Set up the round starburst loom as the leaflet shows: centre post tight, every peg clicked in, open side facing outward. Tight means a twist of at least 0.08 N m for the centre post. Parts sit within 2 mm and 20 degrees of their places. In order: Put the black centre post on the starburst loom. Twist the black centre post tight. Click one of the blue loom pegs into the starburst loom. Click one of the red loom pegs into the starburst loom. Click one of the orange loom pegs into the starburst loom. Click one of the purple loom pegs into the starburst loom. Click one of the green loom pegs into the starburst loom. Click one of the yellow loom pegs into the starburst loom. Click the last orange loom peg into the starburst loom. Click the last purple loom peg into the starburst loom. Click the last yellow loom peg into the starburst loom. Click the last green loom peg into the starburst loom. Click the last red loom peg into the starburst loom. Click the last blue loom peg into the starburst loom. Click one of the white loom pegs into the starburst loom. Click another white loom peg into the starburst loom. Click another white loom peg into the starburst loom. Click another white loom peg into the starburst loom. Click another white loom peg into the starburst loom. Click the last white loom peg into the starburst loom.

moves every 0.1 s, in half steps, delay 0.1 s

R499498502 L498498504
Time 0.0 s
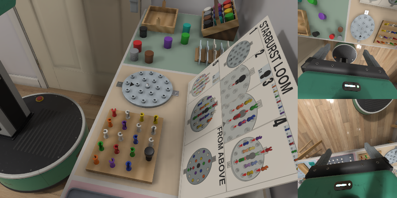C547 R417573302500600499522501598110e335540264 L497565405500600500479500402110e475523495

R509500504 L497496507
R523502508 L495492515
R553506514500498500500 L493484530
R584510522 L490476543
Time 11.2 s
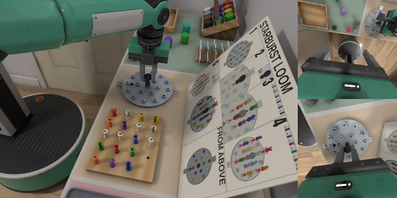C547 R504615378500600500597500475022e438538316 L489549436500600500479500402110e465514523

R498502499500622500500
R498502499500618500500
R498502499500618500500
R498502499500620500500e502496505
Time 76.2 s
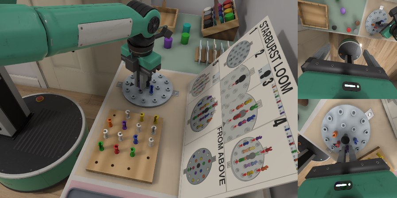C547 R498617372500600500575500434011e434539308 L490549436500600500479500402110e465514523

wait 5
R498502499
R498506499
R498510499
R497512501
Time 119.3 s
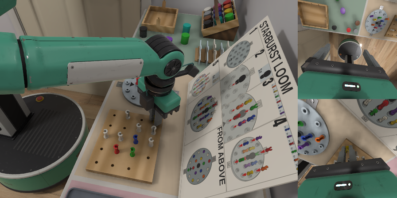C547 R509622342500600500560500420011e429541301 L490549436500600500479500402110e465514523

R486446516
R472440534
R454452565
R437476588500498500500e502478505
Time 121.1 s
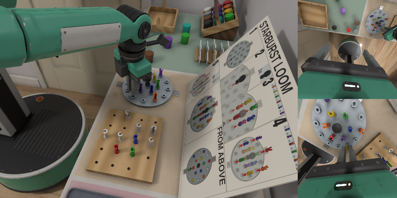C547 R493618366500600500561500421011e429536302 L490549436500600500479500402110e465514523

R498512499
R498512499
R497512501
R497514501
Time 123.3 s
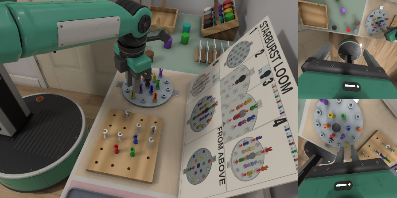C547 R493610364501600500554500416022e427532300 L490549436500600500479500402110e465514523

R501488398502530501500e460492456
R503494379502532501500
R504498373500532500500
R503502374498530499500
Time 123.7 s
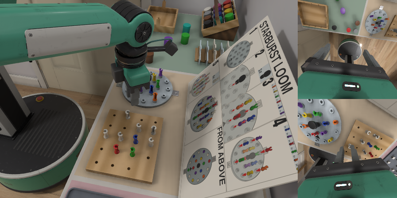C547 R494608342500600501534501406022e417532289 L490549436500600500479500402110e465514523

R502510383498526499500
R501518400500522500500
R501526433500518500500
R500526470500512500500
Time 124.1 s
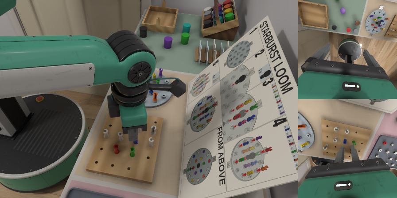C547 R494610321500600500518500402022e411534284 L489549436500600500479500402110e465514523

R500516491498506499500
hold
hold
R497498501500500500500
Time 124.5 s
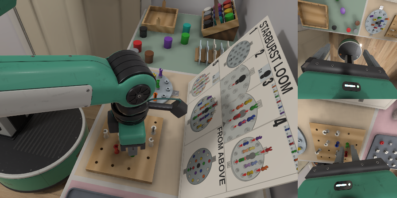C547 R495614316500600500512500401022e410536283 L490549436500600500479500402110e465514523

R499498502
R499498502
hold
hold
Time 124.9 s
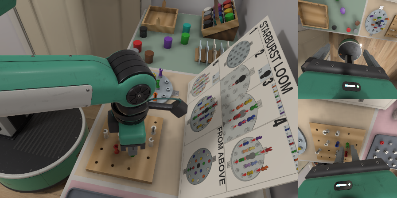C547 R495614316500600500512500401022e410536283 L490549436500600500479500402110e465514523

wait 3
R497508501
R497518501
R497528501
R499530502
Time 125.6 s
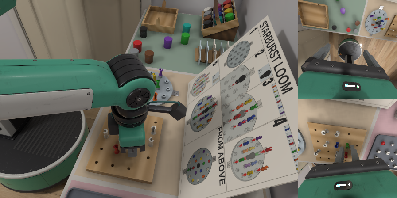C547 R495618316500600500512500401022e411538283 L490549436500600500479500402110e465514523

R499524502
R497516501
hold
hold
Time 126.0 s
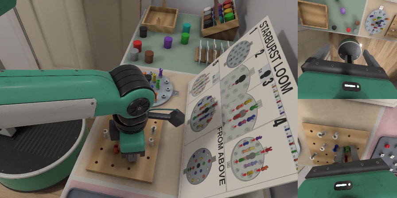C547 R495622316500600500512500401022e411540284 L490549436500600500479500402110e465514523

hold
R499498502500500500478
hold
hold
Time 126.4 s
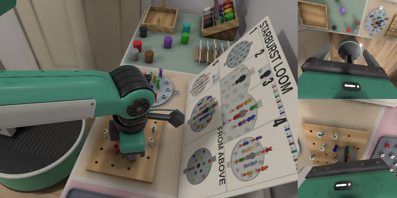C547 R495622316500600500512500401011e411540284 L490549436500600500479500402110e465514523

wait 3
R497482501e505486504
R497464501e505478504
R498444505500504500500e499476502
R495440517500508500500
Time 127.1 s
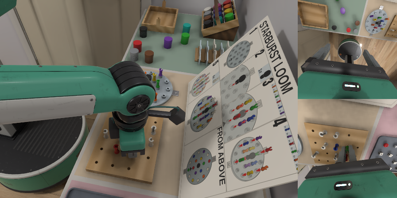C547 R495618316500600500511500401011e411536283 L490549436500600500479500402110e465514523

R493452550500512500500
R490474583499512502500
R486488610499514502500
R484496624500514500500
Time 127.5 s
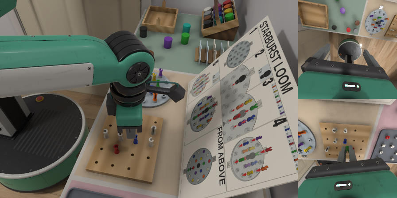C547 R493609329500600500503500400011e414532287 L489549436500600500479500402110e465514523

R483498632500514500500
R483498632500514500500e556494555
R483500632502514501500e557494560
R484504631502514501500e555498564
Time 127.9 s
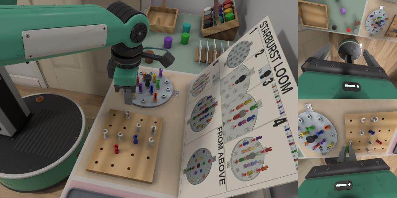C547 R490609356500600499492499400011e425530297 L490549436500600500478500402110e465514523

R484516620500512500500e555510568
R487528604500510500500e547514562
R491534566501508498500
R493532530
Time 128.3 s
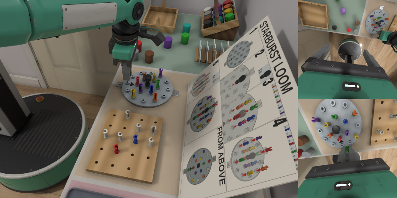C547 R488613378500600499485499401011e433531308 L490549436500600500479500402110e465514523

R497520507502502501500
R498506499
hold
hold
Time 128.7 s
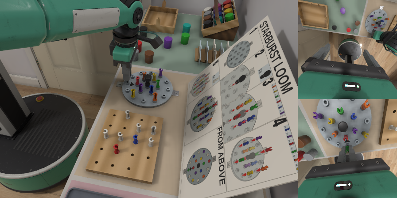C547 R487617382499600500482500402011e435534310 L490549436500600500479500402110e465514523

hold
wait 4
R498502499
R498508499
R498512499
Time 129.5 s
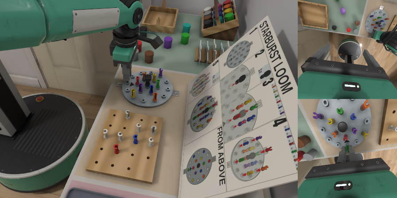C547 R487618382499600500482500402011e435534310 L490549436500600500479500402110e465514523

R498512499
R498512499
R498514499
R498518499
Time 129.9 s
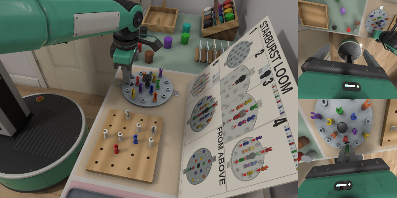C547 R487620382500600500482500402011e435535310 L489549436500600500479500402110e465514523

R496520500
R496518500
R496512500500500500500
hold
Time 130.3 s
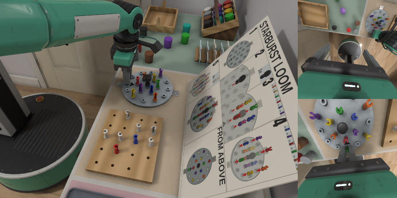C547 R488621382500600500482500402011e435536311 L489549436500600500479500402110e465514523

hold
R496506498
R496500498499500502511
hold
hold
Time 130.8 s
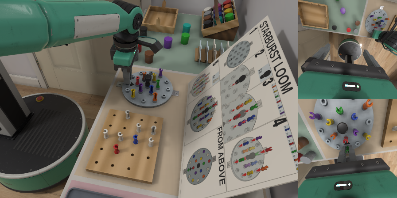C547 R487621382500600500482500402020e435536311 L490549436499600500479500402110e465514523

hold
R496494500
R497480501
R498464499
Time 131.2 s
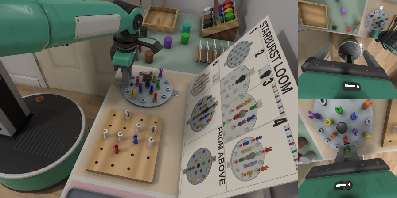C547 R487621382500600500482500402022e435535310 L490549436500600500479500402110e465514523

R498442499
R497428492
R496442465
R496466430
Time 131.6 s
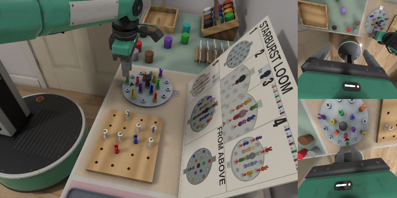C547 R487610381500600500482500402022e434530309 L490549436500600500479500402110e465514523

R495486397
R493494377e443498431
R492498370e437500431
R493496368e438504438
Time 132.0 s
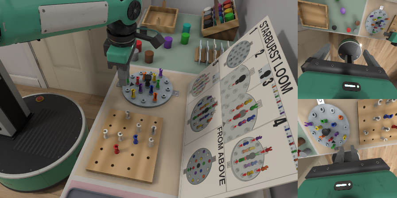C547 R487606362500600500482500402022e424529296 L490549436500600500479500402110e465514523

R493498368e436510441
R494502370e441512450
R492516379500502500500e450514460
R494530395
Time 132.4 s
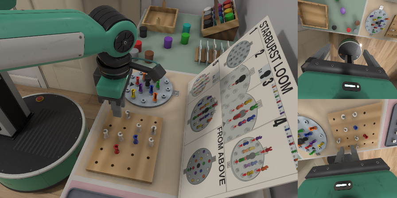C547 R485607330500600500482500402022e407530281 L490549436500600500479500402110e465514523

R497536433
R498532471
R499520493
hold
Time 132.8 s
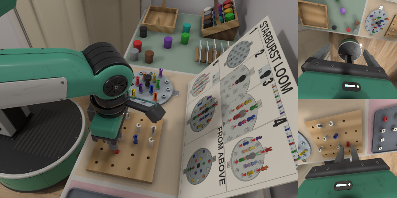C547 R485614318499600501482500402022e404534279 L490549436500600500479500402110e465514523

hold
hold
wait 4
R497508501
R497518503
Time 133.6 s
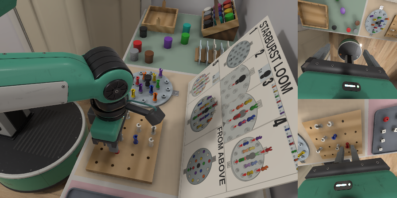C547 R485614318500600500481500402022e404534279 L490549436500600500479500402110e465514523

R497528501
R499530502
R499526502
R499514502
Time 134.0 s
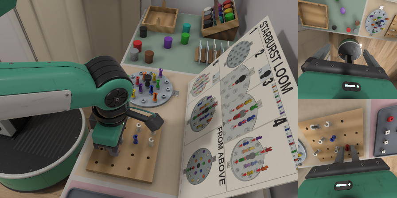C547 R485620318499600500481500402022e405536279 L490549436500600500479500402110e465514523

R497506501
hold
hold
R498498499498500499478
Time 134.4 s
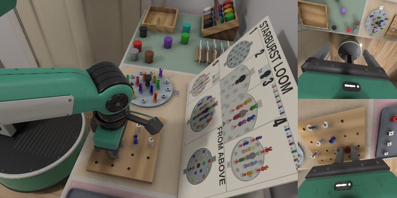C547 R485622318500600500481500402022e405538279 L489549436500600500479500402110e465514523

hold
hold
hold
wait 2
R499480502
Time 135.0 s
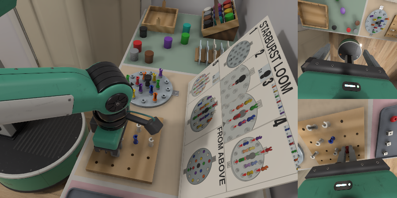C547 R485622318500600499481499402011e405537279 L490549436500600500479500402110e465514523

R498462504
R501446507
R508442517
R526454546e536478527
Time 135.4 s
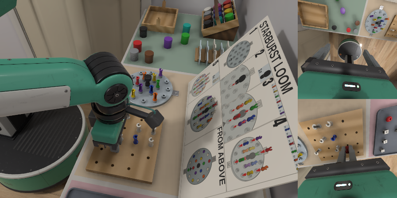C547 R485614319500600499481499402011e405534279 L489549436500600500479500402110e465514523

R545474577e564486548
R559490598500502500500e579498563
R565496610e588504578
R568496613e585506585
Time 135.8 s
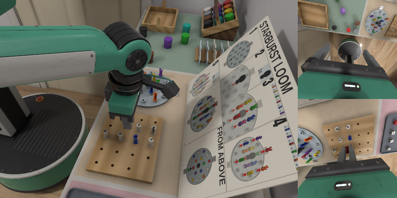C547 R496610335499600500481500402011e420532292 L490549436500600500479500402110e465514523

R569496616e586510597
R568498613e579510603
R566502612
R563514604501502498500
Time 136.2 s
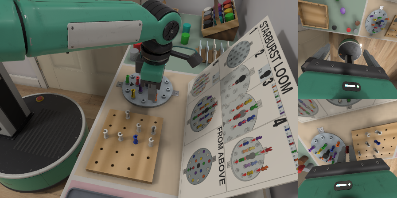C547 R511610359499600500480500402011e436533313 L490549436500600500478500402110e465514523

R554528590
R534536557
R515534524
R501520503
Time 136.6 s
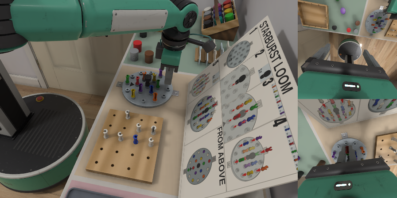C547 R520616376499600500480500402011e443540327 L490549436500600500478500402110e465514523

hold
hold
R498498499
hold
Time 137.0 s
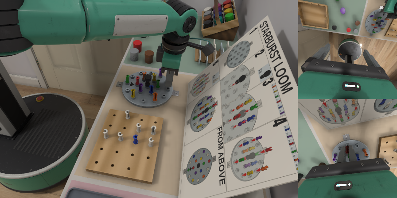C547 R521617376500600500480500402011e444540327 L489549436500600500479500402110e465514523

hold
hold
hold
R496498498
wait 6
R497502497
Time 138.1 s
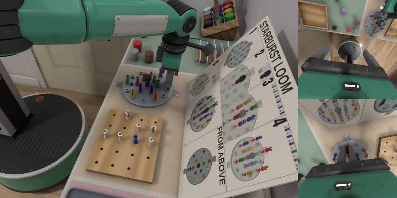C547 R521618376500600500480500402011e443540327 L490549436500600500479500402110e465514523

R497508497
R496512498
R498512499
R498512499
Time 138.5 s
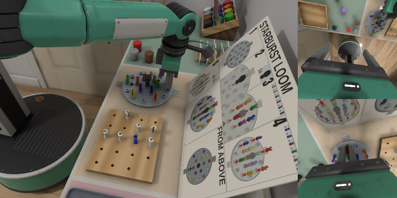C547 R520620375500600500480500402011e444541327 L490549436500600500479500402110e465514523

R498514499
R498518499
R498520499
R498518499
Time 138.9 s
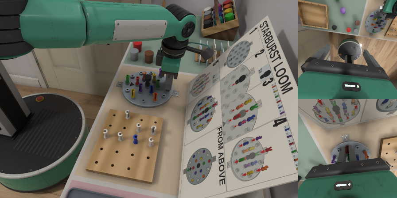C547 R520621375500600500480500402011e444542328 L489549436500600500479500402110e465514523

hold
hold
R496506498
R496500498500500500511
R496498498
